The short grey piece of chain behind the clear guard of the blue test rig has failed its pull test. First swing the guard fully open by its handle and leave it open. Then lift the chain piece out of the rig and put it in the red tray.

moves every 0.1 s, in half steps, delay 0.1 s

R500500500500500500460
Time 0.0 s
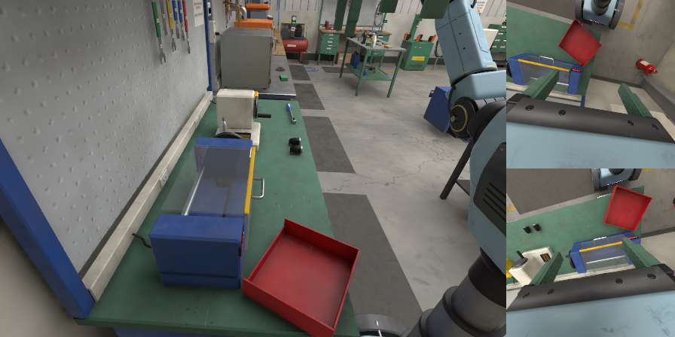C534 R552512422500600500495500400110e617489442 L544499339499600500495500400110e583482288

R497512499497502502460
R493528495493506504460
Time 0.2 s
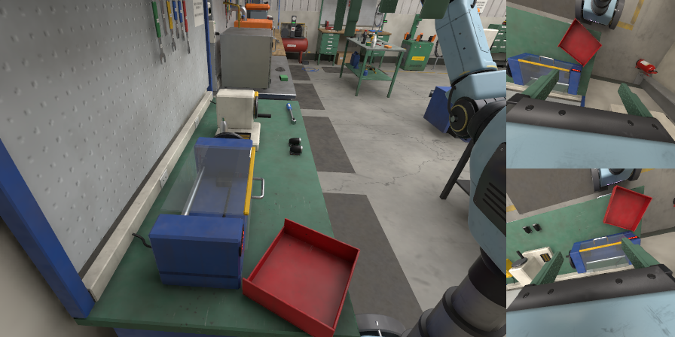C534 R552512422500600499495499400100e617489442 L544499339499600500495500400110e583482288

R485550495489510509467
R482568492484514512500
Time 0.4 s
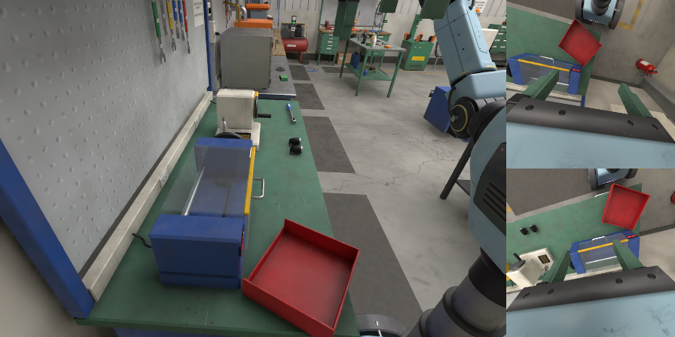C534 R551516422498600496492496400072e618490444 L544499339499600500495500400110e583482288

R477582492478518515500
R474592491477522516500
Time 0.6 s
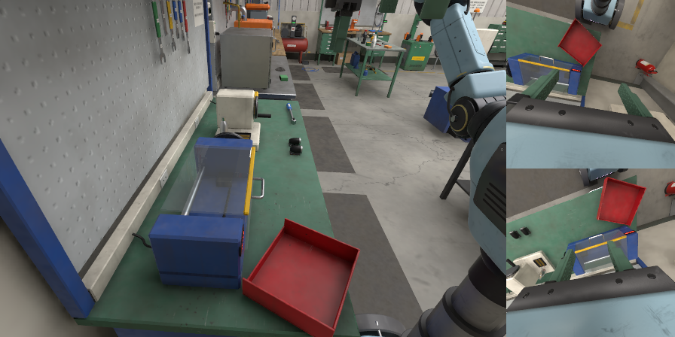C534 R549524421493599490486489402060e619494448 L544499339499600500495500400110e583482288

R473598490475524517500
R472598488474526515500
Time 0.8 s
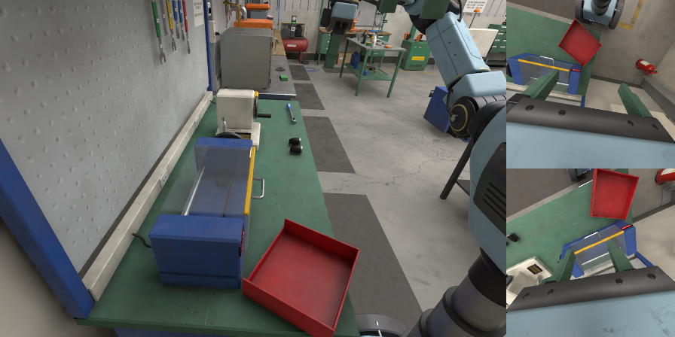C534 R546534420486598482479480404060e621500453 L544499339499600500495500400110e583482288

R472594488476528514500
R473592490477528516500
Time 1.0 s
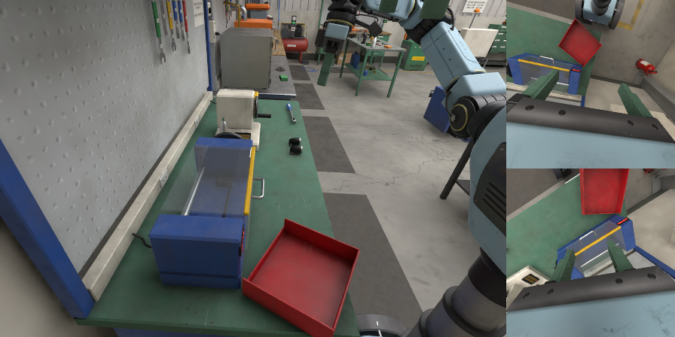C534 R543545419479595475470470409060e622508459 L544499339499600500495500400110e583482288

R474588491477528516500
R475586493477528516500
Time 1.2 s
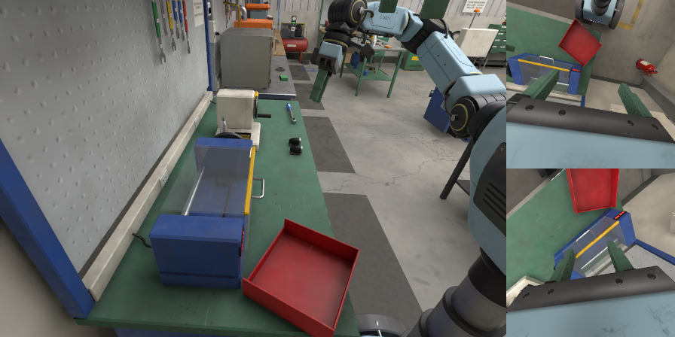C534 R540555418471591470463461416060e624515463 L543499339499600500495500400110e583482288

R475584493478528515500
R475582493479528516500
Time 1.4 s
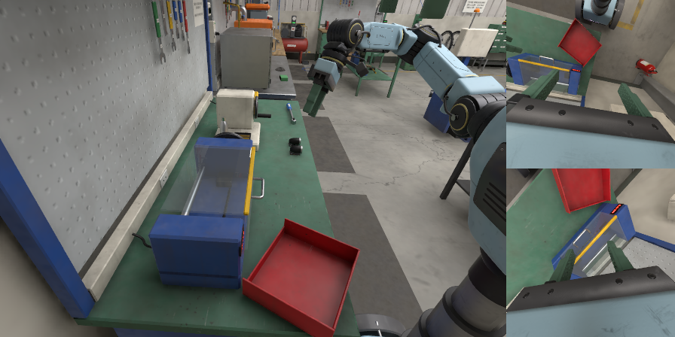C534 R537564418463587466457452424060e625524466 L544499339499600500495500400110e583482288

R476580495481530515500
R479576496480530514500
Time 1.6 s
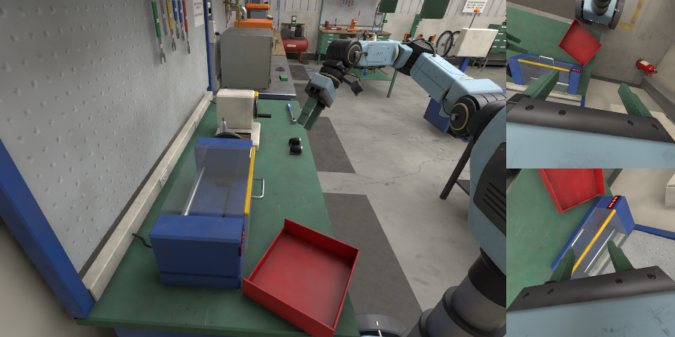C534 R535573417455582465452444432060e626533469 L543499339499600500495500400110e583482288

R479574496480530514500
R477574497481532515500e512656493
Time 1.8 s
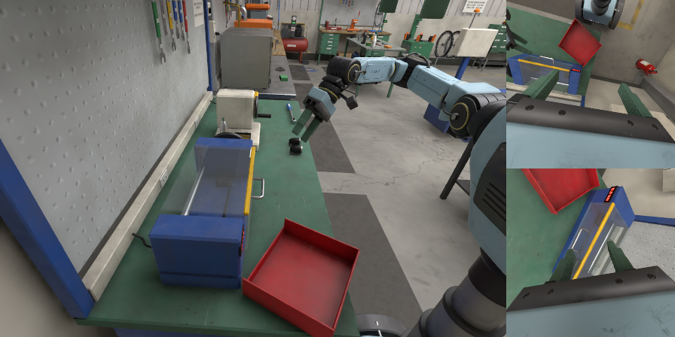C534 R533582417447577464448437442060e628544471 L544499339499600500495500400110e583482288

R479572500481532515500e520642482
R482570501481532515500
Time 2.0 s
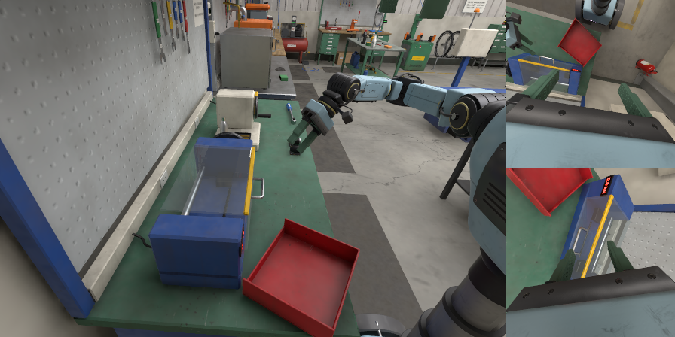C534 R530590416439571466445430453060e629560470 L544499339499600500495500400110e583482288

R483566503483532514500
R485564502483532514500
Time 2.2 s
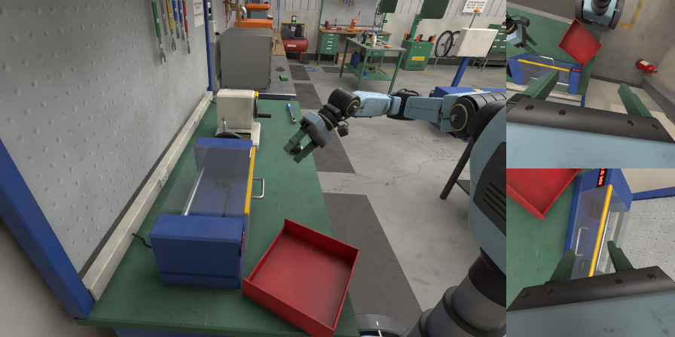C534 R528597417431565469444425465060e632572468 L544499339499600500495500400110e583482288

R486564503484532516500
R486564503484532516500
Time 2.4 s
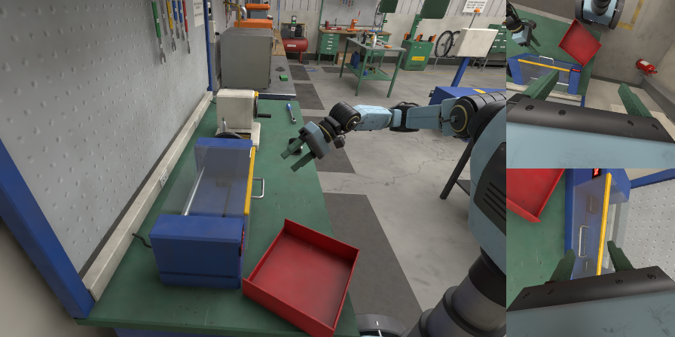C534 R527604417424560473445420476060e634582464 L544499339499600500495500400110e583482288

R489558504486530515500
R491548505488528511500
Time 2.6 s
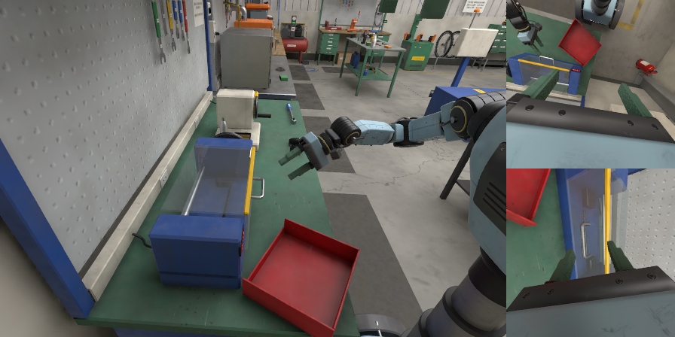C534 R525611417418553479448416487060e638594457 L544499339499600500495500400110e583482288

R493538504492522509500
R495530503493516508500
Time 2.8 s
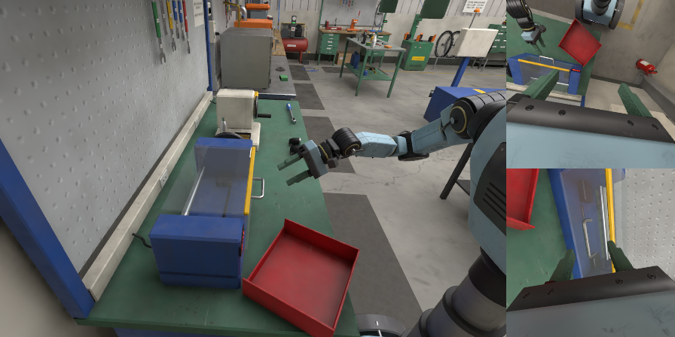C534 R524616417414549484451413496060e641603450 L544499339499600500495500400110e583482288

R498520504494512506500
R498514504497508502500
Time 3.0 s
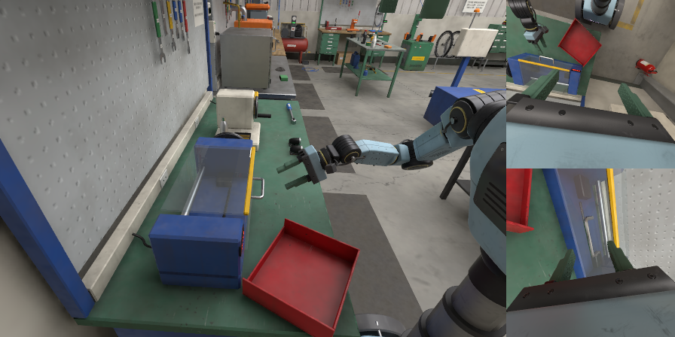C534 R524619417412546488453412500060e642608444 L544499339499600500495500400110e583482288

R498508501498504501500
hold
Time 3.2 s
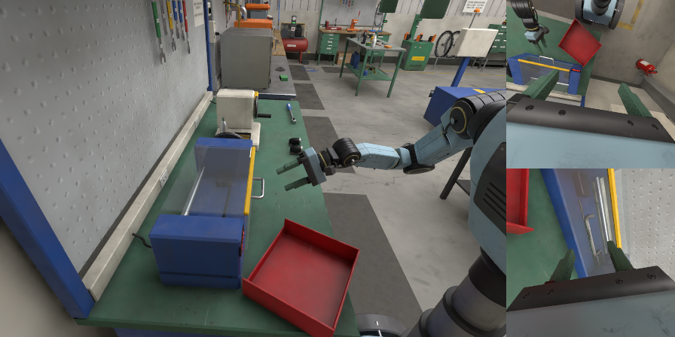C534 R523620418412546489454411502060e643610442 L544499339499600500495500400110e583482288

hold
R498500501500500500472
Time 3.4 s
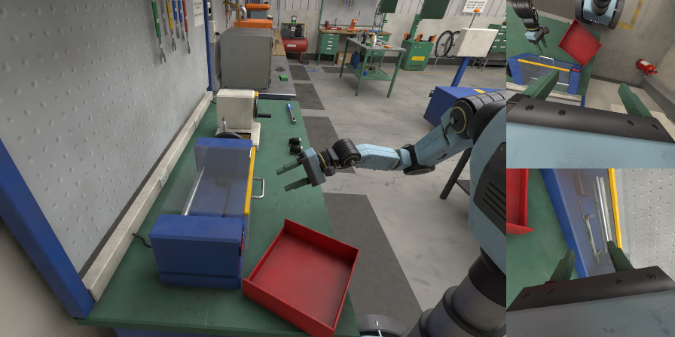C534 R523620418412546489454411503060e643611441 L544499339499600500495500400110e583482288

R488506500
R474514499
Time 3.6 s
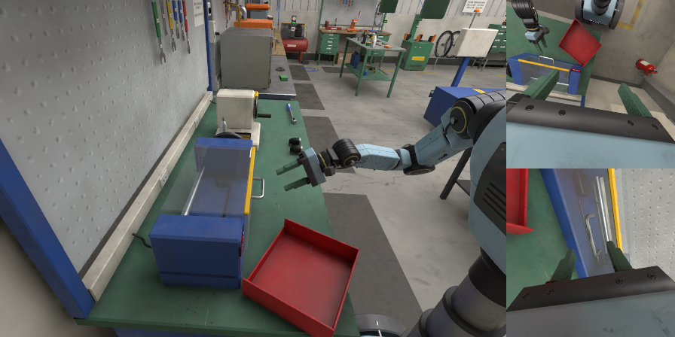C534 R523621418412546490454411503051e643611441 L544499339499600500495500400110e583482288

R460520498
R450526496
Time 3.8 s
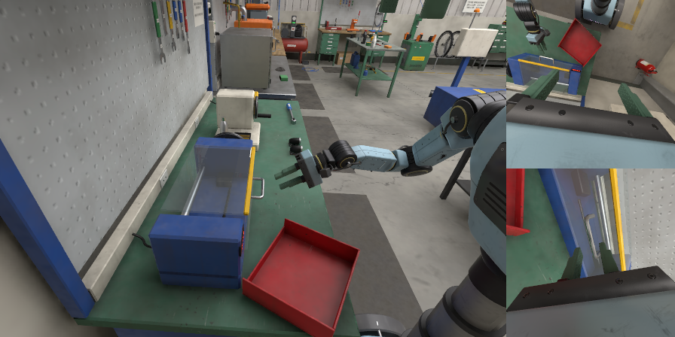C534 R520622417412546490454411503032e641612440 L544499339499600500495500400110e583482288

R449528495
R451526495
